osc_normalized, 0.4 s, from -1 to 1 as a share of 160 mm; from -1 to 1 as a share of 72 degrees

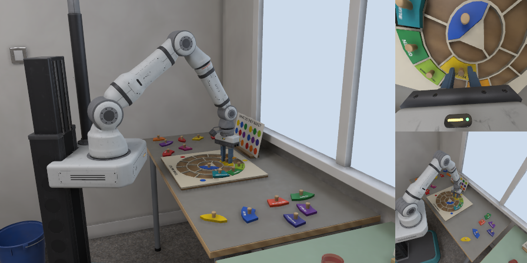R 519 268 30, -1 -1 -100, -74 68 0, 30. Base. Camera 482 -1238 575, -6 96 -26, 100 6 -2

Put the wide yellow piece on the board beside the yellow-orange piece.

[-0.103, 0.118, 0.154, 0.000, 0.002, -0.006, 0.45, 0.000, 0.000, 0.000]
